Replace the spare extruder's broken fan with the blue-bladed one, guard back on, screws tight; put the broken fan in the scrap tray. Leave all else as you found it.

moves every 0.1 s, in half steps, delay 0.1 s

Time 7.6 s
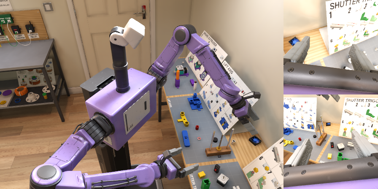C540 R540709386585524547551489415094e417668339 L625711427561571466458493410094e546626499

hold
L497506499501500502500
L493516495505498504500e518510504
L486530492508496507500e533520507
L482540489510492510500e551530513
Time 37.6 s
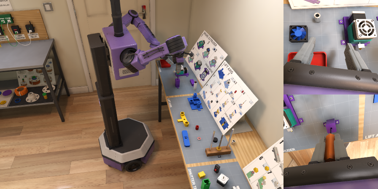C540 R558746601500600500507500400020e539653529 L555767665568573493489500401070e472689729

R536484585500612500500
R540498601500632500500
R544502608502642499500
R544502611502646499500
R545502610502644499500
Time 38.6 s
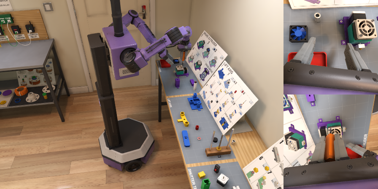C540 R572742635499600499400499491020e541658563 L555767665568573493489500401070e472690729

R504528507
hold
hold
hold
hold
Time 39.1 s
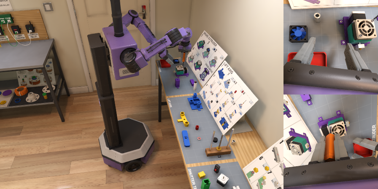C540 R573746638500600500400500504020e542661566 L555767665568573493489500401070e472690729

hold
R501500497
R500502496
R498506497
R498512497
R499510498500490500500
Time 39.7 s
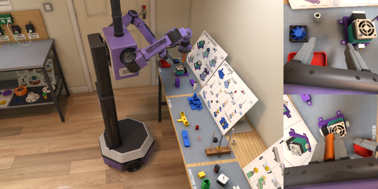C540 R573747638500600500400500504020e542661566 L555767665568573493489500401070e472690729

R500508500500472500500
R500506500499430498500
R500506500499388498500
R500504500500356500500
R502504499500342500500
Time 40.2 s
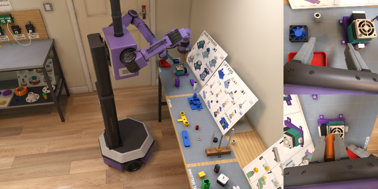C540 R573747638500600500406500467020e542662565 L555767665568573493489500401070e472690729

R501504497500336500500
R501504497500342500500
R501506497500382500500
R502506499500430500500
hold
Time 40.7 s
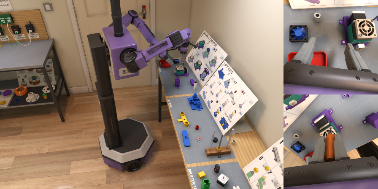C540 R573747638500600500474500403020e544664564 L555767665568573493489500401070e472690729

L502500499
hold
hold
R502506499500450500500e499498503
R502504499500402500500
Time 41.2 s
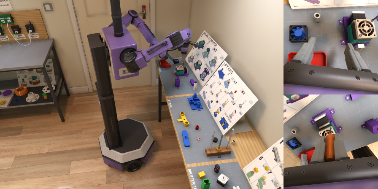C540 R573747638500600500482500402020e544665564 L555767665568573493489500401070e472690729

R502504499499360498500
R500504500499342498500
R502504499500336500500
R502504499500334500500
R502504499500334500500
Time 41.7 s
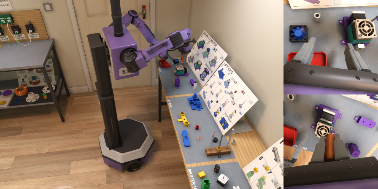C540 R573747638500600500567500426020e544665564 L555767665568573493489500401070e472689729

R502504499500334500500
R502504499500334500500
R502504499501332502500
R502504499501332502500
R502504499500332500500e502504499
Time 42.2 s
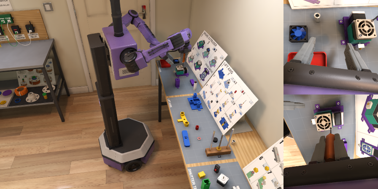C540 R573747637500600500596500526020e545667563 L555767665568573493489500401070e472689729

R500504500500334500500
R500504500500334500500
R500504500500334500500
R500504500500332500500
R500504500500332500500
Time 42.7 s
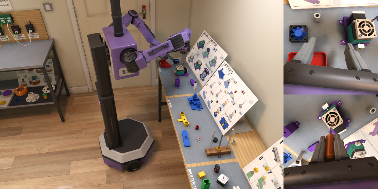C540 R573747638500600500520500598020e545668562 L555767665568573493489500401070e472689729

R500504500500342500500
R500494500
R500486500500458500500
R502484499500536500500e496486500
R502486499500596500500e495486503
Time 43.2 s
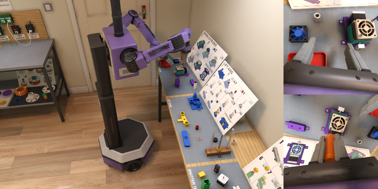C540 R573746638500600500448500585020e546668562 L555767665568573493489500401070e472690729

R499494498500632500500e496490505
R500498500501648502500
R500500500500654500500
R500500500500656500500
R499500498500656500500
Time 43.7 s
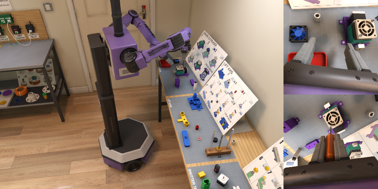C540 R573745638500600500532500595020e545666562 L555767665568573493489500401070e472690729

R499500498500656500500
R499500498500656500500e497492502
R500500500500658500500
R500502500500658500500
R498500501500658500500
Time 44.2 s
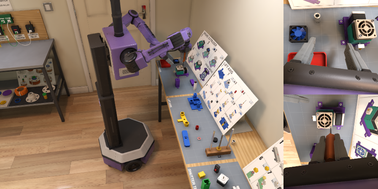C540 R573745637500600500598500520020e545666562 L555767665568573493489500401070e472689729

R498500501500656500500
R500500500500656500500
R500502500500656500500e494490506
R500502500499658498500
R500500500499658498500
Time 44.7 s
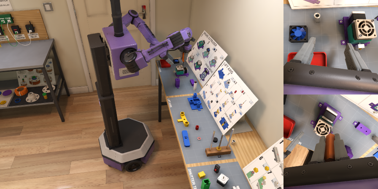C540 R573746637500600500566500425020e544665563 L555767665568573493489500401070e472690729

R500500500500658500500
R500500500500658500500
R499500498500658500500
R500500500500658500500
R498500501500658500500
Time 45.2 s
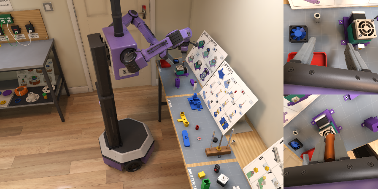C540 R573746637500600500468500405020e543663564 L555767665568573493489500401070e472690729

R498502501500656500500
R500502500500656500500e492488511
R500502500500656500500
R500500500500650500500
R500500500500612500500
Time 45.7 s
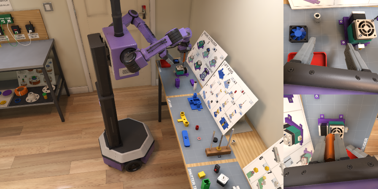C540 R573746638500600500402500480020e542661565 L555767665568573493489500401070e472689729

hold
hold
R501500497501510502500
hold
hold
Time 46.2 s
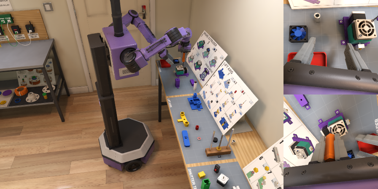C540 R573746638500600500402500519020e541660566 L555767665568573493489500401070e472689729

R498504501
R498508501500498500500
R498508501499488498500
R500506500499472498500
R499502498500434500500
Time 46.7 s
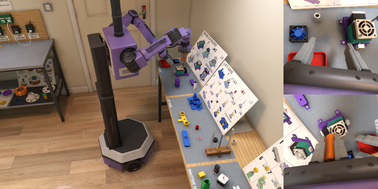C540 R573747638500600500401500516020e542661566 L555767665568573493489500401070e472689729

R499502498500394500500
R499502498500366500500
R499502498500350500500 L500500500
R500502500500346500500
R501502497500344500500e505508497 L500500500
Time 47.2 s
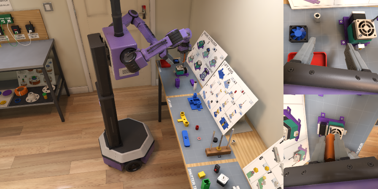C540 R573747638500600500416500446020e543662565 L555767665568573493489500401070e472689729

R501502497500342500500
R501502497500342500500
R501502497500342500500
R500502500499342498500 L500500500
R502502499500342500500
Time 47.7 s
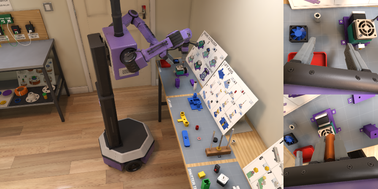C540 R573747637500600500505500400020e544664564 L555767665568573493489500401070e472690729

R502502499500342500500
R502502499500342500500
R500502500500342500500
R500502500500342500500e502504499
R500502500500342500500
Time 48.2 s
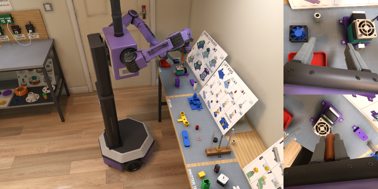C540 R573747637500600500589500455020e545666563 L555767665568573493489500401070e472690729

R500502500500344500500
R500502500500344500500
R500502500500342500500
R500502500501342502500
R500502500501342502500
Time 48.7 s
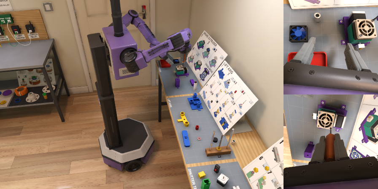C540 R573747637500600500584500555020e545667563 L555767665568573493489500401070e472689729

R500502500501342502500
R500502500500342500500e500500500
R500502500500342500500
R500502500500342500500
R500500500500352500500
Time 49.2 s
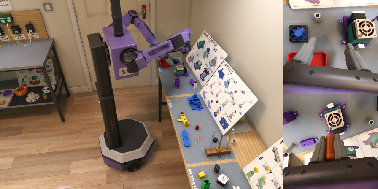C540 R573747638500600500494500600020e545668562 L555767665568573493489500401070e472689729

R500492500
R500484500500464500500
R500482500500542500500
R499486498500602500500
R499492498500640500500
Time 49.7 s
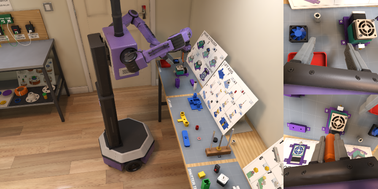C540 R573745638500600500457500590020e545667562 L555767665568573493489500401070e472689729

R500496500500658500500e496492505
R500500500500664500500
R500500500500666500500
R500500500500666500500
R500500500500666500500
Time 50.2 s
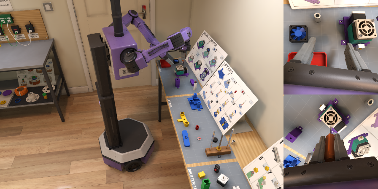C540 R573745637500600500557500582020e545666562 L555767665568573493489500401070e472690729

R500500500500666500500
R500502500500666500500e496492505
R500502500500666500500
R500500500500666500500
R500500500500666500500
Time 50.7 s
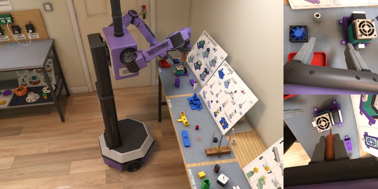C540 R573745638500600500599500486020e544665563 L555767665568573493489500401070e472690729

R499500498500668500500
R499502498500668500500
R497502499500668500500e495488507
R498500501500666500500
R498500501500666500500
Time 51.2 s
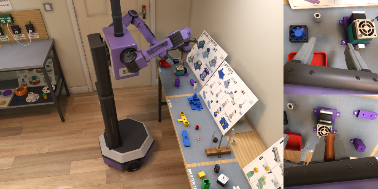C540 R573745637500600500531500405020e544664563 L555767665568573493489500401070e472690729

R500500500498666501500
R500502500498666501500
R500502500498666501500
R500502500500668500500
R500500500500668500500e490486510
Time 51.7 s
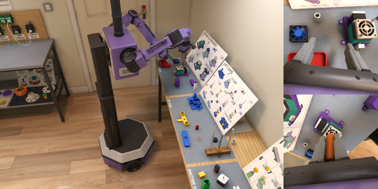C540 R573746638500600500429500429020e543662565 L555767665568573493489500401070e472689729

R500500500500660500500
R499498498500618500500
R500500500
hold
R500500500500510500500
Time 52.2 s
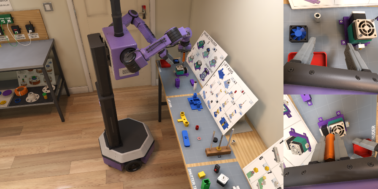C540 R573746638500600500400500505020e541660566 L555767665568573493489500401070e472690729

hold
hold
hold
R500504500
R500510500
R500512500500490500500
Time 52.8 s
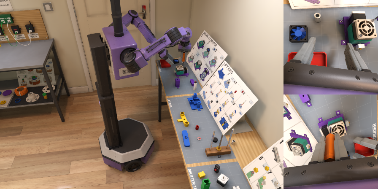C540 R573746638500600500400500508020e541660566 L555767665568573493489500401070e472690729

R500508500500472500500
R500504500500430500500
R499502498500388500500
R499502498500356500500
R499500498500342500500
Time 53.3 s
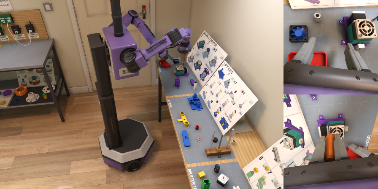C540 R573747638500600500405500470020e542662566 L555767665568573493489500401070e472690729

R500498500500336500500
R500500500500334500500
R500500500500334500500e503506494
R501500497500334500500
R501500497502334499500
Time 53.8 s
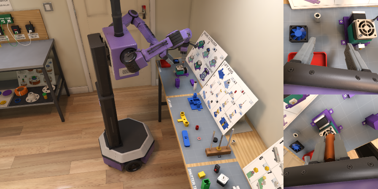C540 R573747638500600500483500402020e543664564 L555767665568573493489500401070e472690729

R501500497500334500500
R500500500500334500500
R500500500500334500500
R502500499500334500500
R502500499500332500500
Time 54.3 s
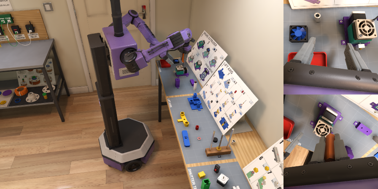C540 R573747638500600500580500440020e544665563 L555767665568573493489500401070e472689729

R500500500500332500500e501502497
R500500500500332500500
R500500500500334500500
R500500500500334500500
R500500500500334500500
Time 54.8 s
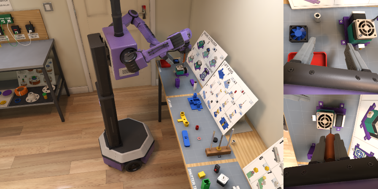C540 R573747638500600500589500546020e545666563 L555767665568573493489500401070e472689729

R500500500500332500500
R500500500500332500500
R500500500500332500500
R500500500500334500500
R500498500500344500500
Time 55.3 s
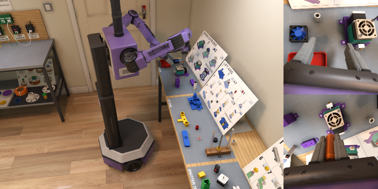C540 R573747638500600500498500600020e545668562 L555767665568573493489500401070e472689729

R500488500
R500480500500460500500
R500478500500540500500e494484501
R499478498500600500500e493482504
R499480498499640498500
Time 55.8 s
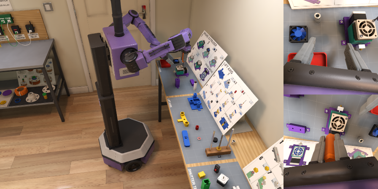C540 R573746638500600500458500591020e546668562 L555767665567573493489500401070e472690729

R496496497500658500500
R500502500500664500500
R503504501501664502500
R500502500500664500500
R497500499500666500500
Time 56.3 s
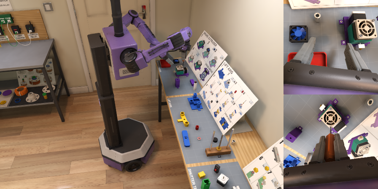C540 R573745638500600500556500583020e545666562 L555767665568573493489500401070e472690729

R497500499500666500500e496490505
R500500500500666500500
R500500500500666500500
R500500500500666500500
R499502498500666500500
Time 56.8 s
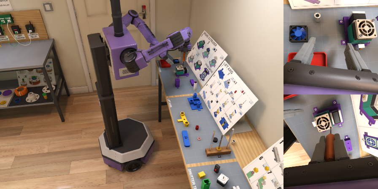C540 R573745638500600500599500487020e544665563 L555767665568573493489500401070e472690729

R499502498500668500500
R500502500500668500500
R500500500500668500500e495490507
R500500500500666500500
R500500500500666500500
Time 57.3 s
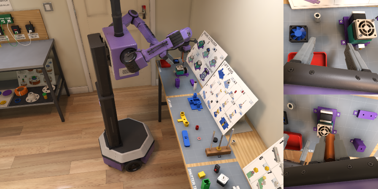C540 R573745638500600500531500405020e544664563 L555767665568573493489500401070e472690729

R500500500498666501500
R500500500498666501500
R500500500498666501500e491488512
R500502500500668500500
R500500500500668500500
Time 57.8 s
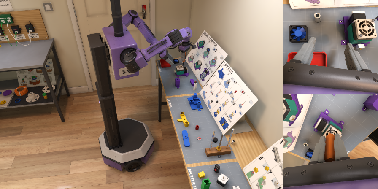C540 R573745637500600500429500429020e543662565 L555767665568573493489500401070e472689729

R499500498500660500500
R499500498500618500500
hold
R500500500
R500500500500510500500
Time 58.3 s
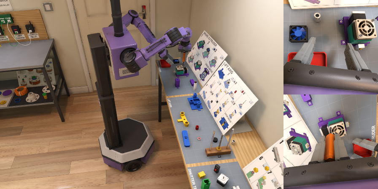C540 R573746637500600500400500505020e541660566 L555767665568573493489500401070e472689729

hold
hold
hold
R500506500
R498510501500498500500
R498510501500488500500
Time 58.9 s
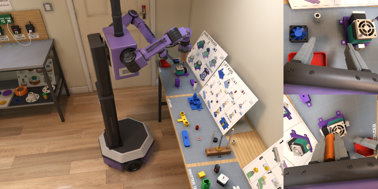C540 R573746637500600500400500507020e541660566 L555767665568573493489500401070e472689729

R500506500500472500500
R500504500500430500500
R500502500500390500500
R500502500500358500500
R500502500500342500500e504508495
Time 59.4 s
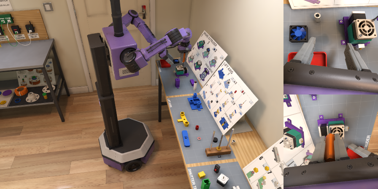C540 R573747638500600500405500470020e542662566 L555767665568573493489500401070e472689729

R500502500500336500500
R500502500500334500500
R500502500500332500500
R500502500500332500500
R502502499501332502500
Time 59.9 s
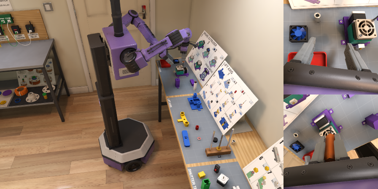C540 R573747638500600499483499401020e543663565 L555767665568573493489500401070e472690729

R502502499503334501500
R500502500503334501500
R500502500502334499500e503502496
R500502500500332500500
R500502500500332500500
